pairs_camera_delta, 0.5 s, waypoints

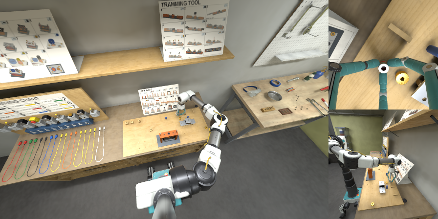R 166 50 1218, 1 54 84, 28 81 -52, 18, tips 0 -15 199, 14 8 199, -13 7 200. Base. Camera 1089, 0 -54 -84

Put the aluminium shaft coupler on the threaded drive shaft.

position x=-1 y=-7 z=-16 rotation rx=-0.1 ry=-0.2 rz=-0.2 grip=-18 thumb thumb_x=+0 thumb_y=+9 thumb_z=-4 index index_x=-12 index_y=-7 index_z=-5 middle middle_x=+12 middle_y=-7 middle_z=-5 | base forward=+0 left=+0 turn_left=+0.0
